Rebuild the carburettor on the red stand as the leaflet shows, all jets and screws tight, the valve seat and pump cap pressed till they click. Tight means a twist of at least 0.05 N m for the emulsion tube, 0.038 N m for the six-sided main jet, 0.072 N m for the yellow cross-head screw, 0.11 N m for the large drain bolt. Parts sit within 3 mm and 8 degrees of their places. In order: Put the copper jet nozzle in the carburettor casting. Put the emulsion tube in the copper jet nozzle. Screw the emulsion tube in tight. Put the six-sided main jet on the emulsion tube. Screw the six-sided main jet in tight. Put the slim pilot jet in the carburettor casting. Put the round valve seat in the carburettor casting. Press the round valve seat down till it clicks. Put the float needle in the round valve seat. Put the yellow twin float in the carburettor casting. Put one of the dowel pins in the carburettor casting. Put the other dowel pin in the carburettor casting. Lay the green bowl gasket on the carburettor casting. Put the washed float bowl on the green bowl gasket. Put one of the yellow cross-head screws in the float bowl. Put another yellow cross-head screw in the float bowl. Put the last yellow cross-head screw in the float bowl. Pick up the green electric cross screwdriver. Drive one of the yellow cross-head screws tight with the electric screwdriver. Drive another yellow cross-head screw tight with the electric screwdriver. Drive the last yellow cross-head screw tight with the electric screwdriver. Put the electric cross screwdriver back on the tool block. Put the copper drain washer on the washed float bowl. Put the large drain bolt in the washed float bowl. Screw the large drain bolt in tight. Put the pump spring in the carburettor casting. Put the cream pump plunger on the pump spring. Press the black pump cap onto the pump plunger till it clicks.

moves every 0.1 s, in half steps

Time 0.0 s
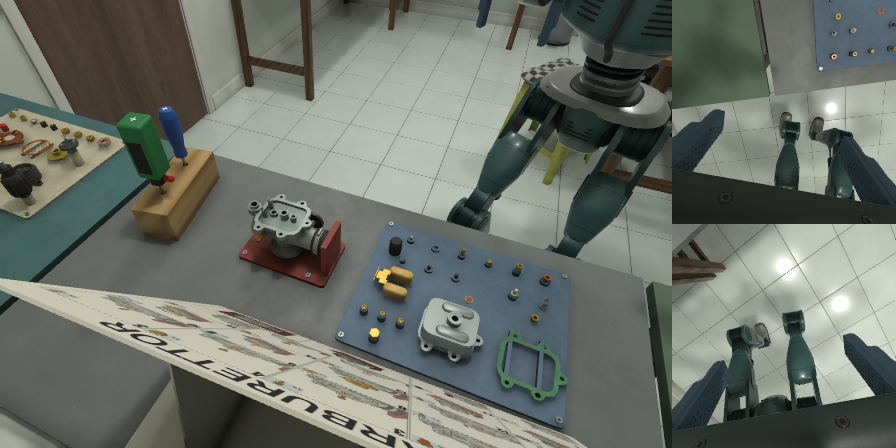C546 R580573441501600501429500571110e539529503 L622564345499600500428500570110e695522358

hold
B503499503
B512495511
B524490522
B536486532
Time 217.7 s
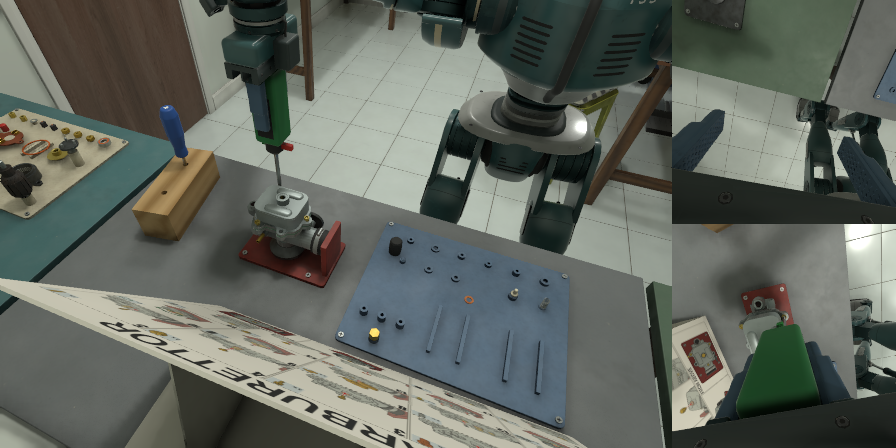C546 R476580382500600500540500592042e472547453 L660565330499600500407499537110e718542365

hold
hold
R498508501
R498506501
hold
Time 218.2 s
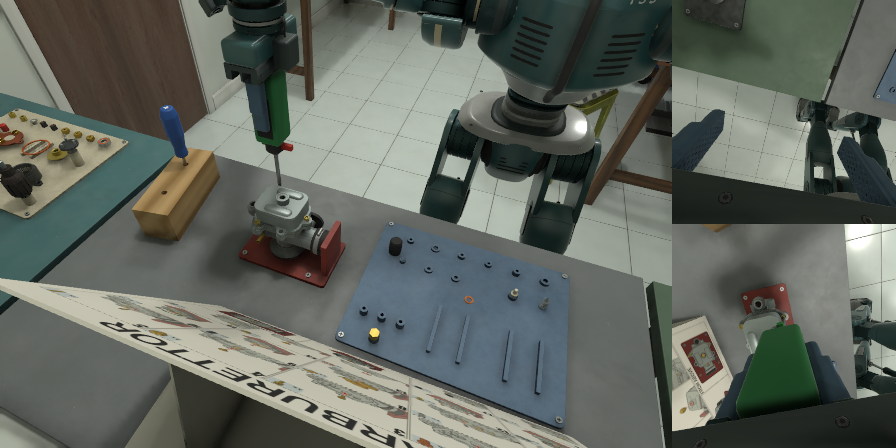C546 R476580382500600500540500592042e472547453 L660565330499600500407499537110e718542365

R500504500500502500500
hold
hold
hold
R500504500500502500500
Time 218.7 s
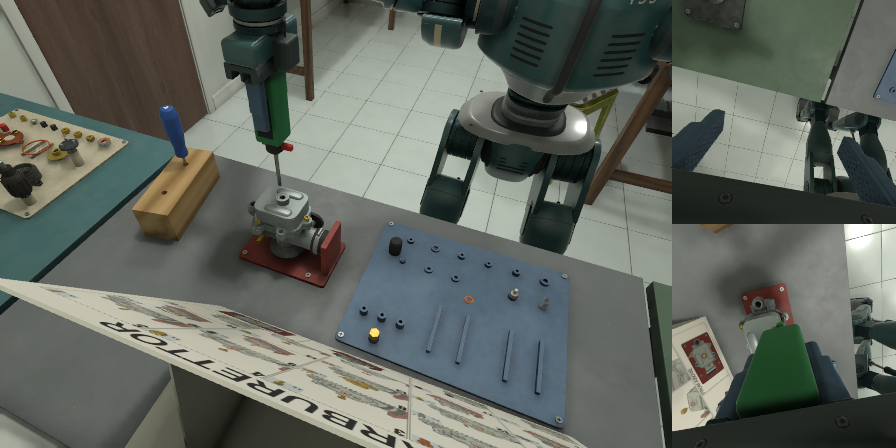C546 R476580382500600500541500591042e472547453 L660565329499600500407499537110e718542365

hold
R500504500502502499500
hold
R498504501500502500500
hold
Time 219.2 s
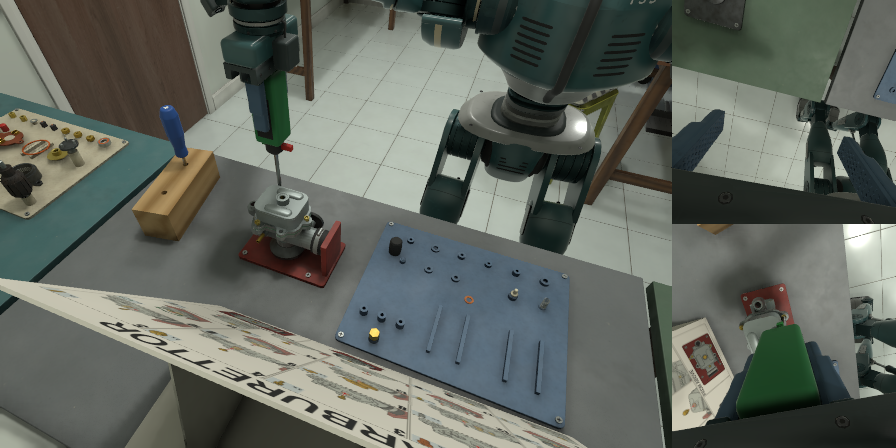C546 R476580382500600500542500591042e472547453 L660565329499600500407499537110e718542365

hold
R500506500502502499500
R500504500
hold
R500504500500502500500
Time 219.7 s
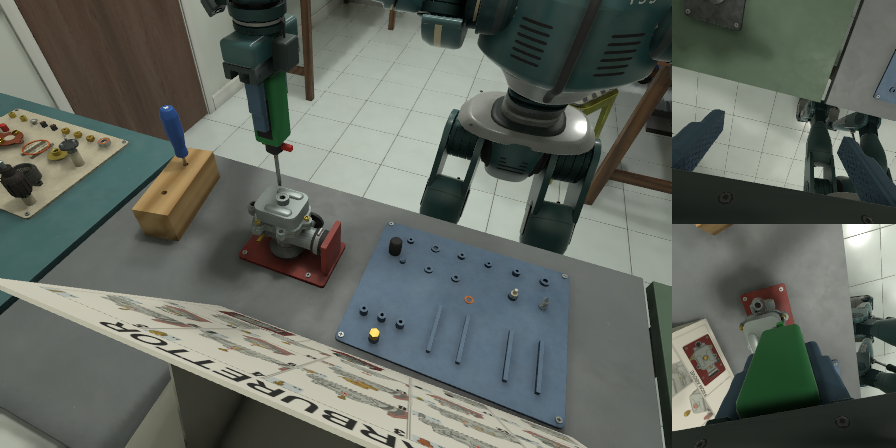C546 R476580382500600500543500590042e472547453 L660565329499600500407499537110e718542365

hold
hold
R500504500502502499500
hold
R500504500500502500500
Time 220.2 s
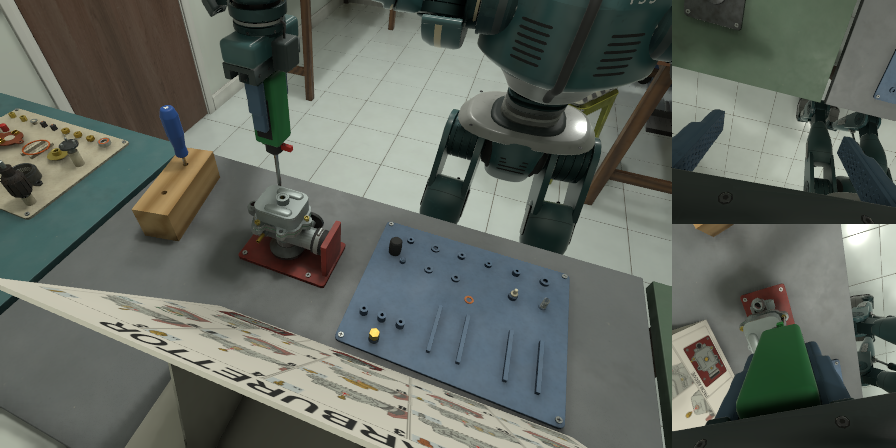C546 R476580382500600500545500589042e472547453 L660565329499600500407499537110e718542365

hold
hold
hold
R498504501500502500500
hold
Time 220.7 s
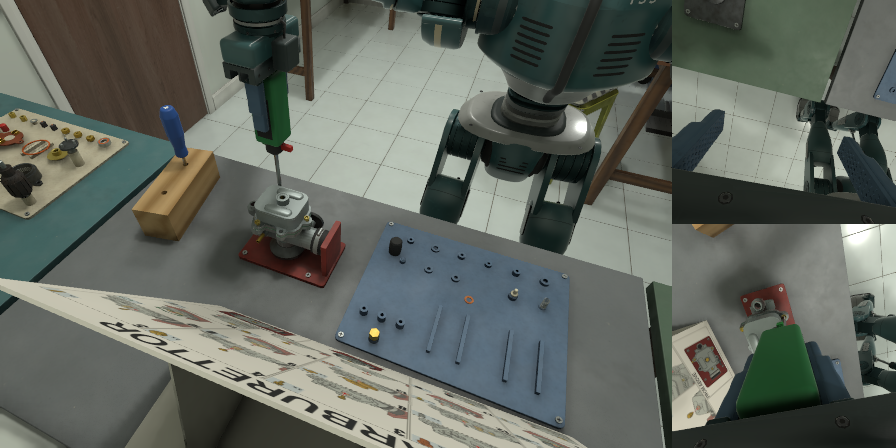C546 R476580382500600500546500589042e472547453 L660565329499600500407499537110e718542365

R500504500500502500500
hold
R500504500502502499500
hold
hold
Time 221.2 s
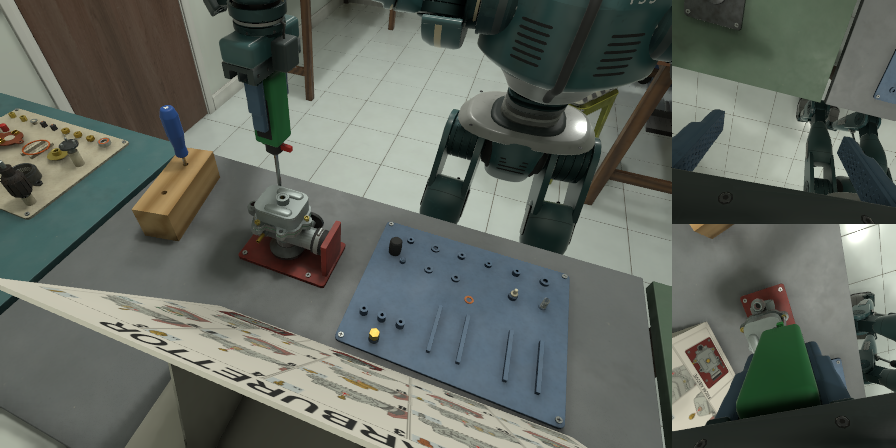C546 R476580382500600500547500588042e472547453 L660565329499600500407499537110e718542365

R500506500500502500500
R500504500
hold
R498504501502502499500
hold
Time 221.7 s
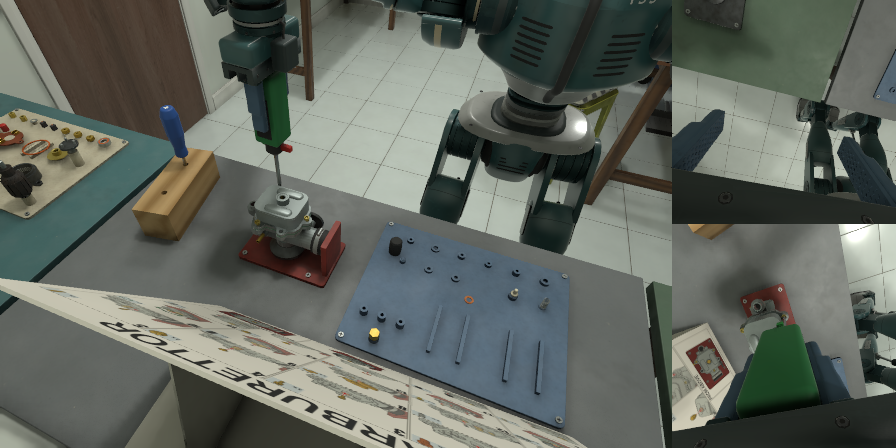C546 R476580382500600500548500588042e472547453 L660565329499600500407499537110e718542365

R500504500500502500500
hold
hold
R500504500500502500500
hold
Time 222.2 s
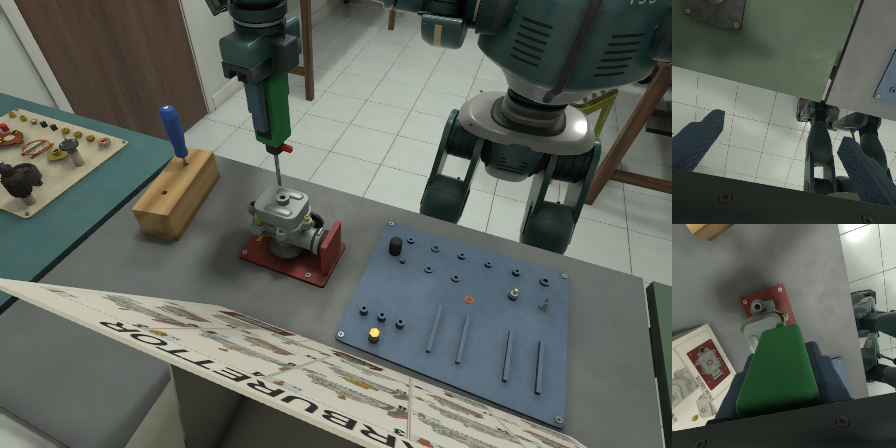C546 R476580382500600500549500587042e472547453 L660565329499600500407499537110e718542365

hold
R498504501502502499500
hold
hold
R500498500500500500500
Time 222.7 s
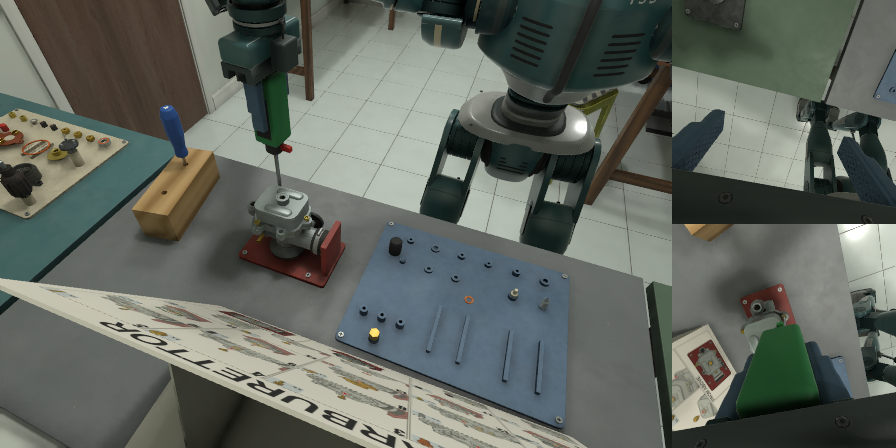C546 R476581382500600500550500587042e472547453 L660565329499600500407499537110e718542365

hold
hold
hold
hold
R500498500500512500500
R500500500500524500500
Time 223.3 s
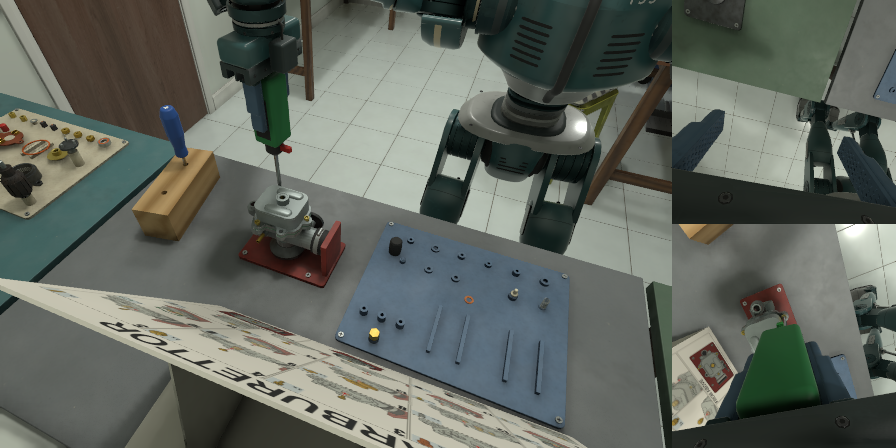C546 R476581382500600500555500583042e472547453 L660565329499600500407500537110e718542365

R500500500500526500500
R500500500500526500500
R500500500500516500500
hold
hold
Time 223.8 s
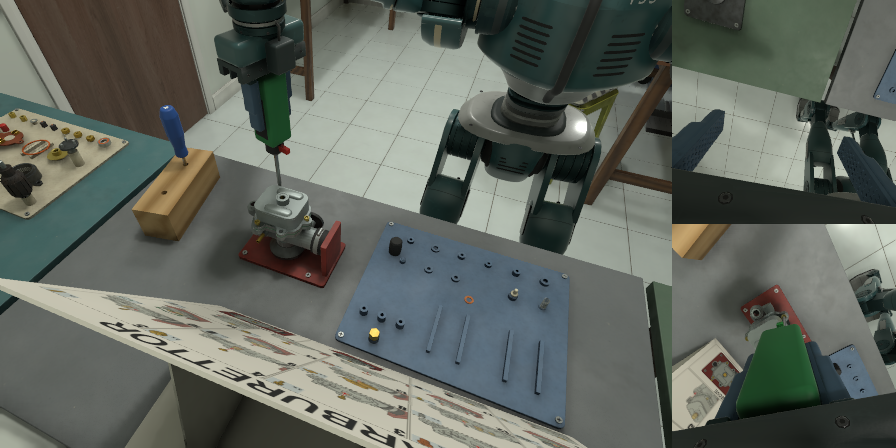C546 R476580382500600500567500574042e472547453 L660565329499600500407500537110e718542365

R500500500500502500500
R500500500500512500500
R500500500500522500500
R500500500500526500500
R500500500500526500500
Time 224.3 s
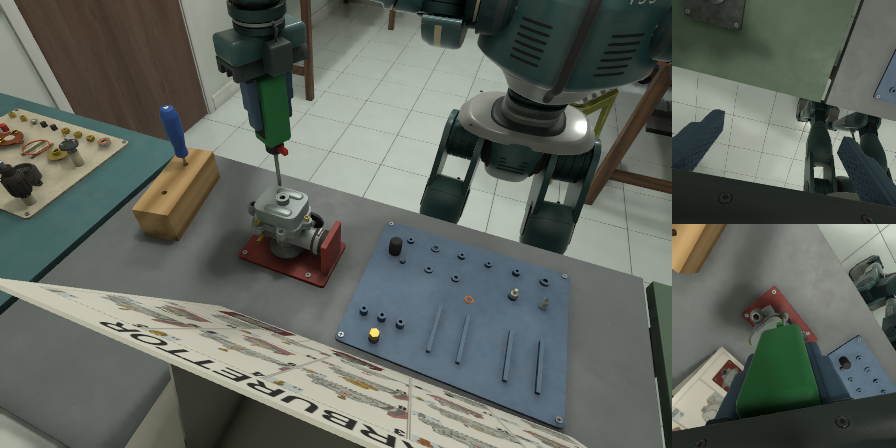C546 R476580382500600500578500563042e472547453 L660565329499600500407499537110e718542365

R500500500500516500500
hold
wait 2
R500502500
R500502500500502500500
R500504500
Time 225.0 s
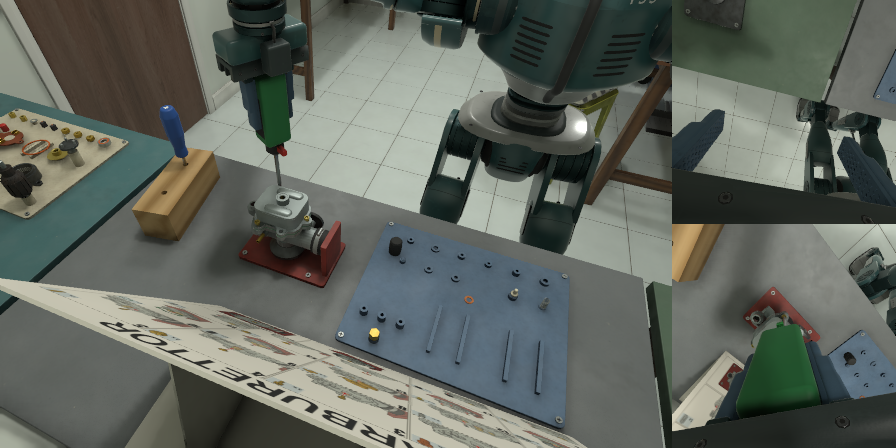C546 R476580382500600500581500558042e472547453 L660565329499600500407499537110e718542365

hold
R500504500500502500500
hold
R500498500500500500500
hold
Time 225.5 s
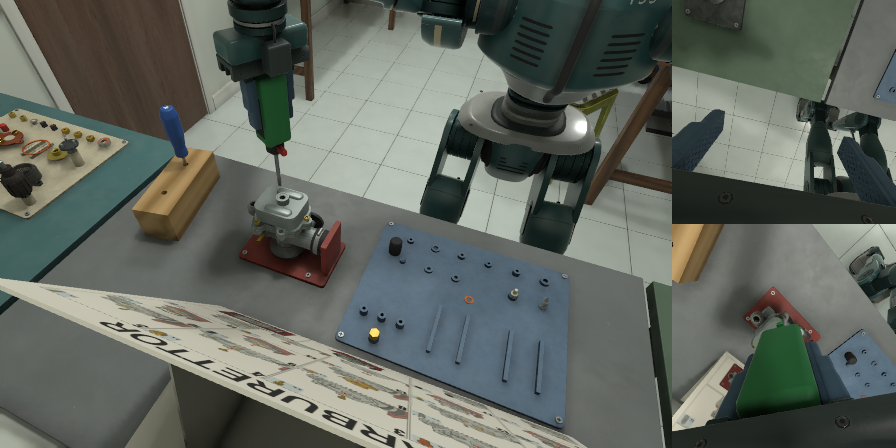C546 R476581382500600500582500558042e472547453 L660565329499600500407500537110e718542365

hold
R500498500
hold
hold
R500498500500508500500
R500498500500518500500
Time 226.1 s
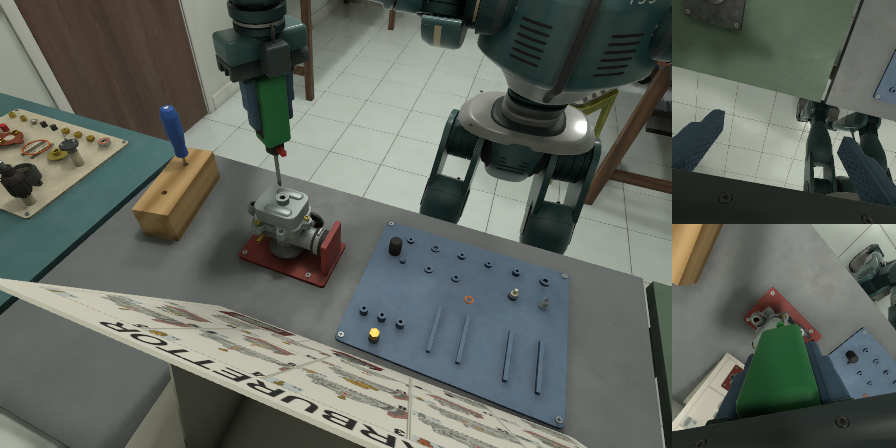C546 R476581382500600500584500554042e472547453 L660565329499600500407500537110e718542365

R500498500500524500500
R500498500500526500500
R500498500500520500500
R500498500500510500500
hold
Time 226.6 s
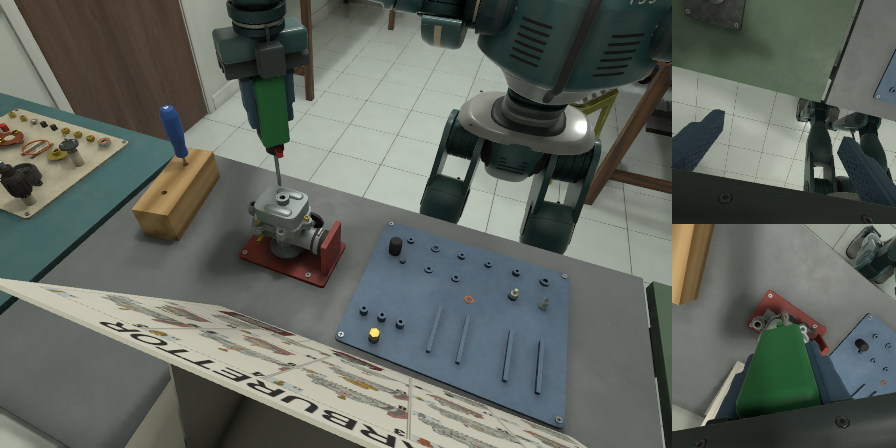C546 R476581382500600500592499540042e472548453 L660565329499600500407500537110e718542365

hold
hold
R500494500500496500500
R500490500
R503484501
R503472501499502503500
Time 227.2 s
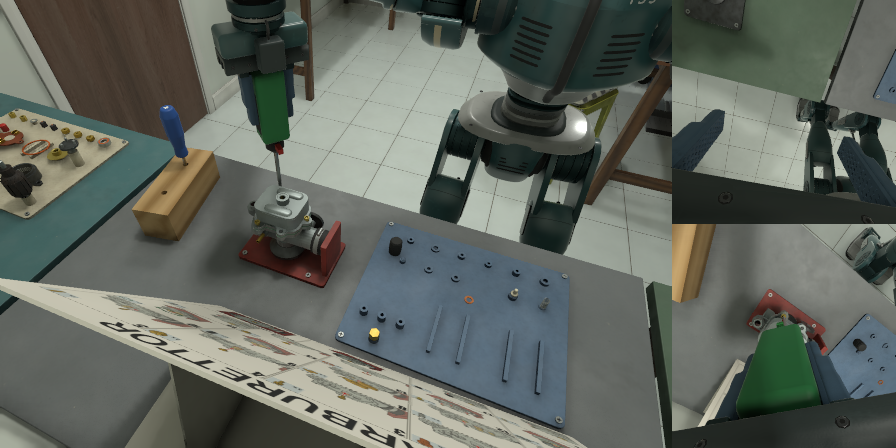C546 R476579382500600500591500541042e472547453 L660565329499600500407500537110e718542365

R502460499501498502500
R511452483500482500500
R524454467500460500500
R536470452500438500500
R543488444500424500500e508482446
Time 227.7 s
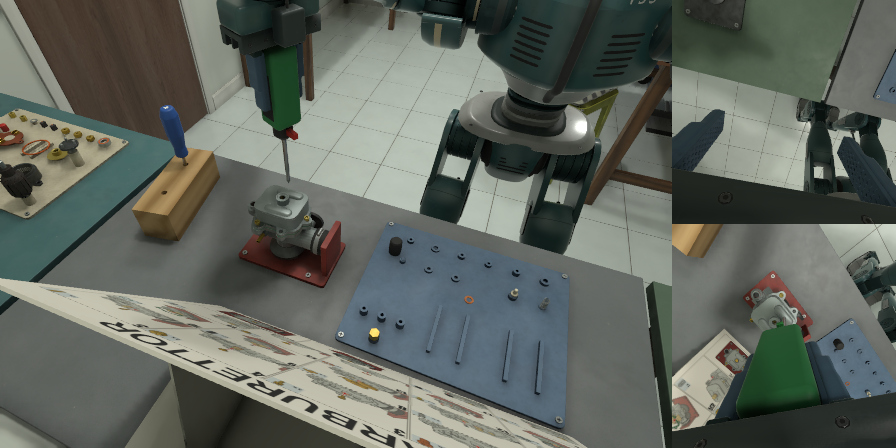C546 R482569374500600500571500570042e473543444 L660565329499600500407500537110e718542365

R539502448500428500500e509484452
R531508459500440500500
R518518475500464500500
R510530488
R504532495498498501500
